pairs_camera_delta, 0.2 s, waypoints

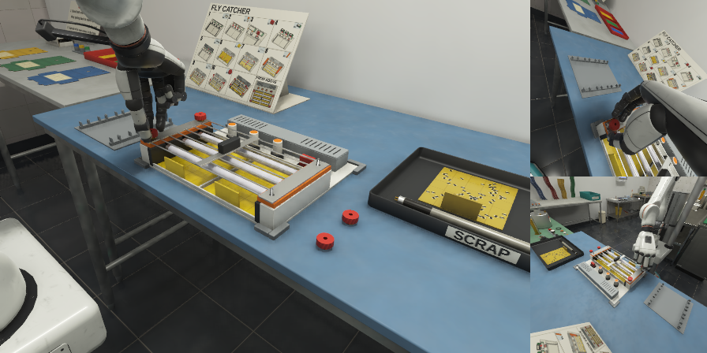R -240 -103 751, 0 87 49, 2 -49 87, 35, tips 21 38 176, 34 94 178, 9 95 178, -14 57 94, -30 56 85. Base. Camera 380, 1 -86 -50

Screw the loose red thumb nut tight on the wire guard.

position x=+0 y=+0 z=+0 rotation rx=+0.3 ry=-23.0 rz=-12.6 grip=-1 thumb thumb_x=+0 thumb_y=+0 thumb_z=+0 index index_x=+0 index_y=-1 index_z=+0 middle middle_x=+1 middle_y=+0 middle_z=-1 little little_x=+0 little_y=+0 little_z=-1 | base forward=+0 left=+1 turn_left=+0.0
